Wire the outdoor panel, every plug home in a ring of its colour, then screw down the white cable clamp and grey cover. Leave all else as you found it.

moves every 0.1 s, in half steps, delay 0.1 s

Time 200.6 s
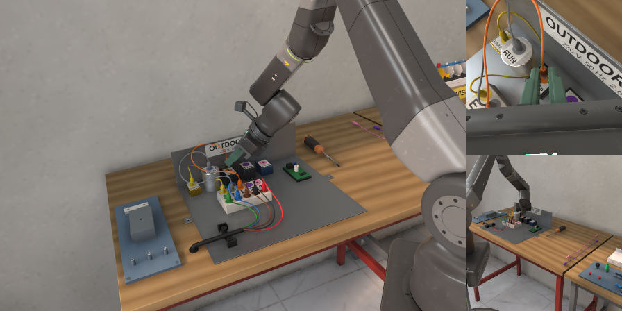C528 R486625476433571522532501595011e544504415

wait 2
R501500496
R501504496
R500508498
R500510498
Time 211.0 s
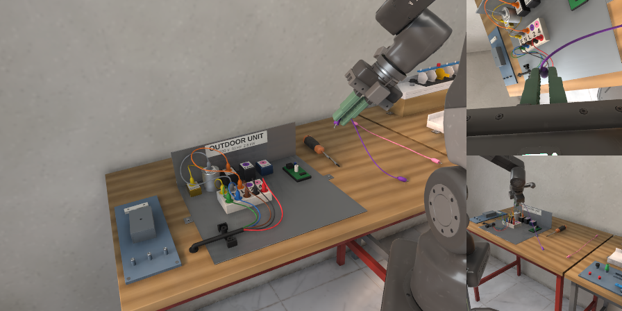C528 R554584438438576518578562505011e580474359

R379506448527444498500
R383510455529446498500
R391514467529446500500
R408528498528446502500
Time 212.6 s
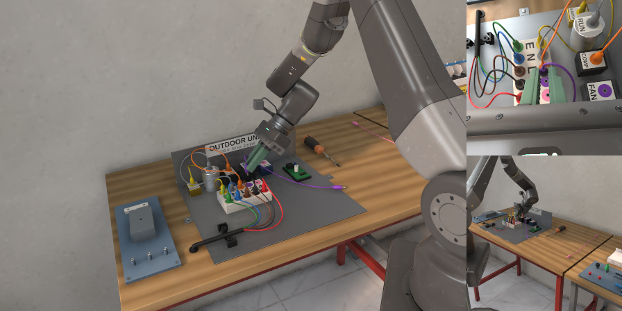C528 R500622457434571476468502595011e551504418

R503516497
R500506498
hold
R500498498
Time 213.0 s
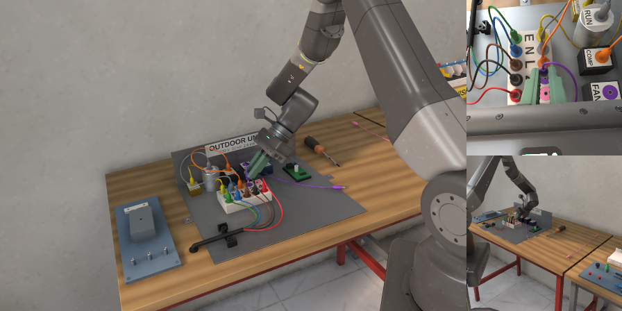C528 R500627457434571475464499593011e550506420

hold
hold
hold
hold
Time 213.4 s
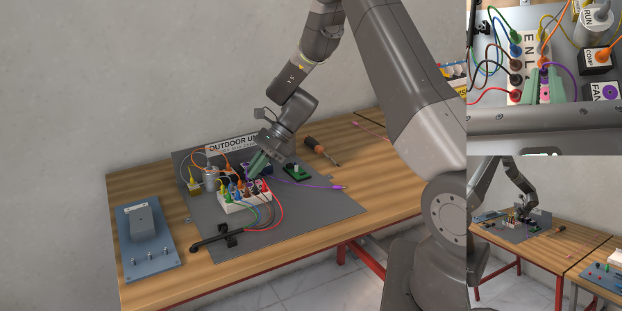C528 R500627457434571475464499593011e550506420

hold
R500500498
R500506498
R503508497
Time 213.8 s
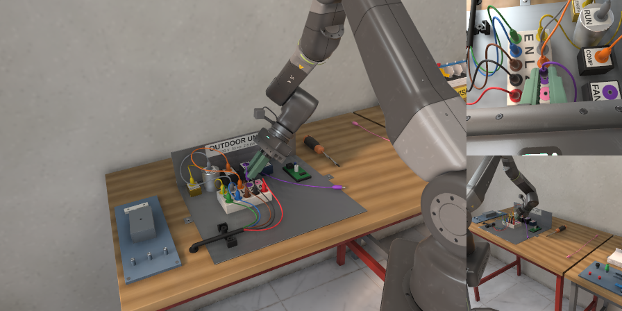C528 R500627457434571475464499593011e550506420

R503510497
R500510498
R498510498
R498510498
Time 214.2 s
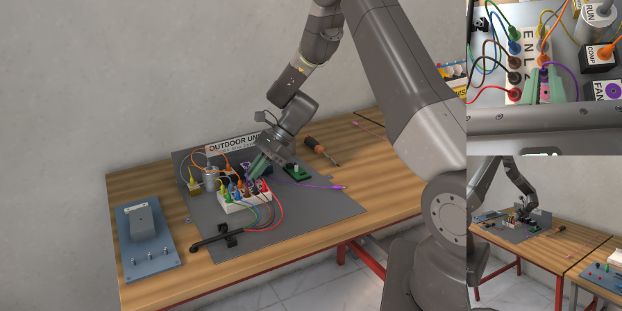C528 R500629457434571476464499593011e549508422

R498514498
R498516498
R498518498
R498520498
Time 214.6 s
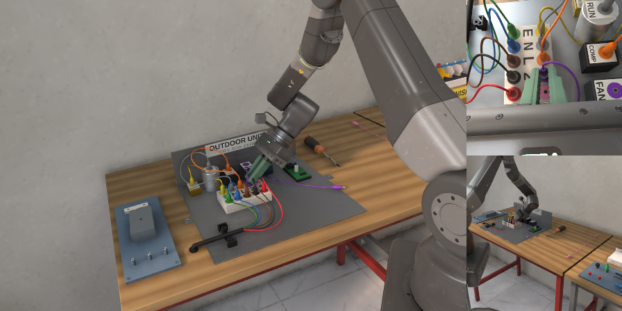C528 R500630457434571475464499593011e549509423

R498516498
hold
hold
R500508498
R500500498501500496510
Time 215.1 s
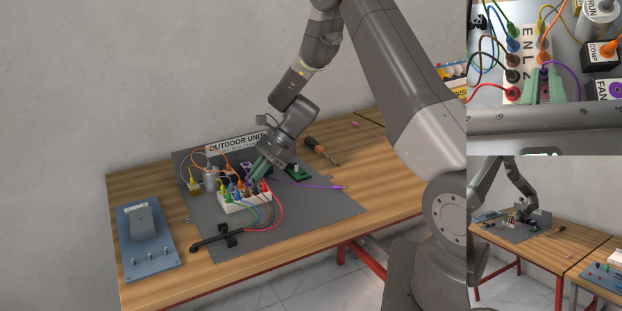C528 R500631457433570475464499593011e549510423

R502498498501500496508
hold
hold
hold
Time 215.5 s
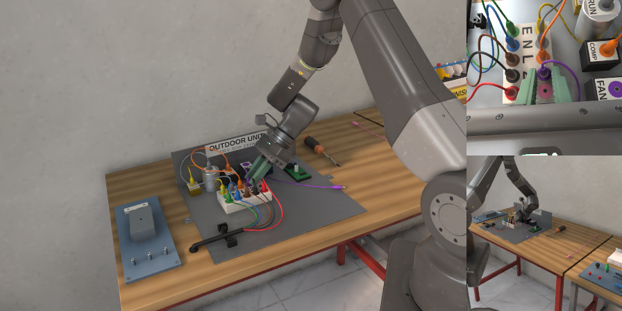C528 R500631457434571475464500593019e549509423

R506492499
R512484503
R521468507495500493500
R529452507491500484500
